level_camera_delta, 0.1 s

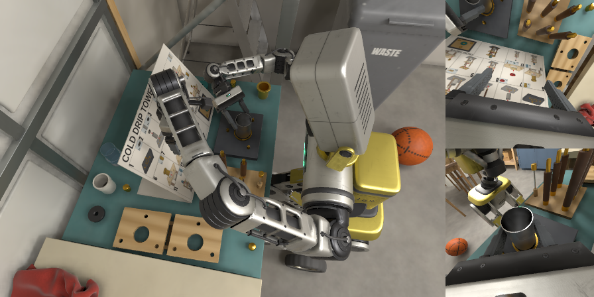R 31 873 555, 50 44 -74, -83 1 -56, 56. L -149 687 403, 0 100 0, -18 0 -98, 110. Base. Camera 971, -4 89 45, 100 5 0

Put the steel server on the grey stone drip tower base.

R500505500500500500490 L500500500 B500500500
